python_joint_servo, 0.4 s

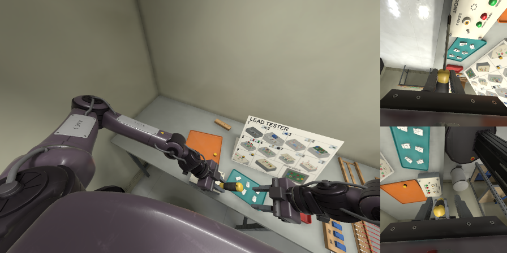R joints 77 87 -93 140 -55 7 52, 294 -166 240, 0 52 -85, -100 1 1, 48. L joints 73 44 -111 123 -24 -11 61, 312 -50 177, 0 -71 -70, 100 0 0, 26. Torso joints 829. Base. Head 20 50. Camera 127 25 755, 60 22 -77, 34 -94 0
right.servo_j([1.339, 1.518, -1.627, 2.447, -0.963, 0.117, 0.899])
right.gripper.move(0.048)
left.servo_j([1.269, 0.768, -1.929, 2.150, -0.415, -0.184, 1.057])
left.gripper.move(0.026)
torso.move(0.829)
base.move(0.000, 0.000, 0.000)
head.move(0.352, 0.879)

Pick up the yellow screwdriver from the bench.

right.servo_j([1.329, 1.505, -1.606, 2.414, -0.843, 0.242, 0.901])
left.servo_j([1.269, 0.769, -1.929, 2.151, -0.415, -0.185, 1.058])
left.gripper.move(0.000)
